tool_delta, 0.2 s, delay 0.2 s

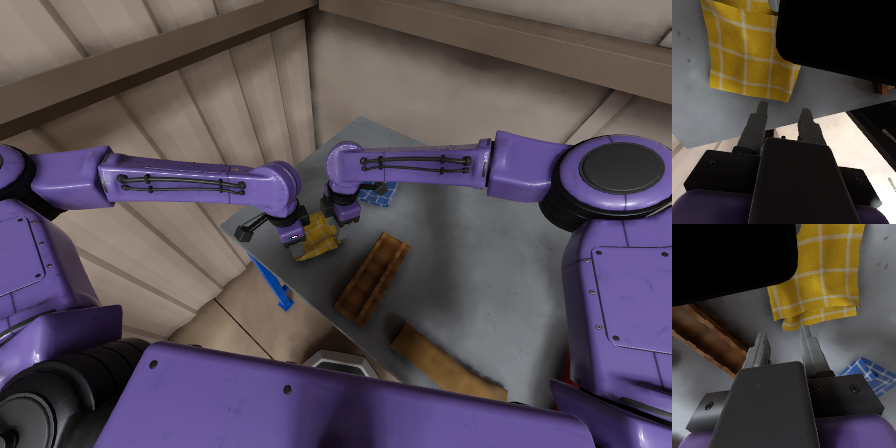R 4 516 336, -8 100 -4, -41 0 91, 40. L -101 516 289, 3 100 1, 41 0 -91, 41. Base. Head 9 56. Camera 601, 0 83 56, 100 0 0

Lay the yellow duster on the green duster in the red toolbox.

R500498545500500502500 L496499545500500503500 B500500500 E500499
